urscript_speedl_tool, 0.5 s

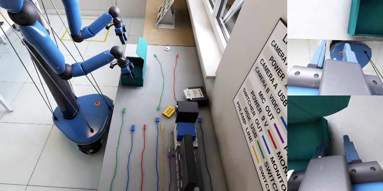R -66 866 911, 38 92 1, 1 1 -100, 39. L -139 804 1252, 25 97 -5, -20 0 -98, 41. Base. Camera 1720, 1 75 66, 100 -1 0

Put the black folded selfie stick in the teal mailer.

speedl(in_tool([0.000, 0.000, 0.000, 0.00, 0.00, 0.00]), a=5) # right
rq_move(149) # right
speedl(in_tool([0.000, 0.000, 0.000, 0.00, 0.00, 0.00]), a=5) # left
rq_move(143) # left
set_base([0.026, -0.250, 0.316])
